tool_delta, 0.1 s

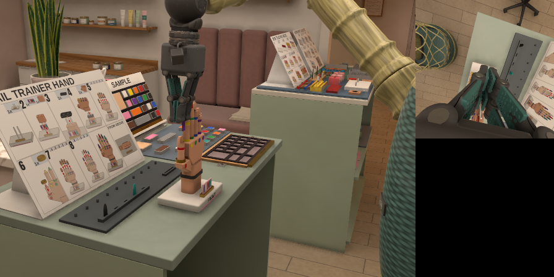R -54 245 940, -4 100 -8, -92 -1 40, 1. Camera 481, 1 30 95, 100 -2 0

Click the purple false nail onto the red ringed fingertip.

R500500508501500500499
